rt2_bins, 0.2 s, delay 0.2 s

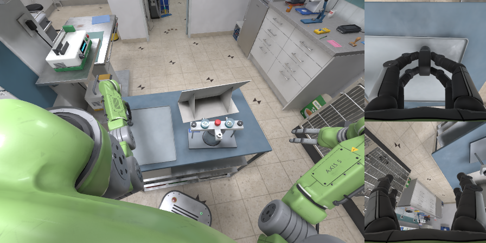R 494 -349 342, 41 -15 -90, 3 99 -15, 126, tips 18 -74 147, 18 74 147, -18 74 147, -18 -74 147. L 419 552 85, 0 0 -100, 86 52 0, 16, tips 19 14 146, 18 -18 146, -18 -17 146, -18 15 146. Base. Head 23 57. Camera 97 29 822, 50 21 -84, 39 -92 0

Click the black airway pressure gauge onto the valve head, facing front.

0 128 128 128 128 128 128 0 128 128 128 128 128 128 128 128 128 128 128 128 128 128 128 128 128 128 255 128 128 129 128 128 128 128 128 128 128 128 130 128 128 128 128 128
